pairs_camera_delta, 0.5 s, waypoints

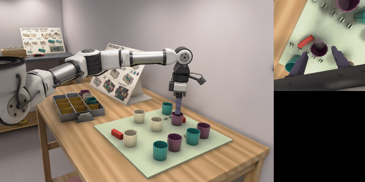R 174 72 992, -3 94 33, -17 32 -93, 62. Base. Camera 467, 3 -95 -32

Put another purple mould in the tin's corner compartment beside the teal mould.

position x=-1 y=+20 z=+7 rotation rx=+0.1 ry=+0.1 rz=-0.2 | base forward=+0 left=+0 turn_left=+0.0
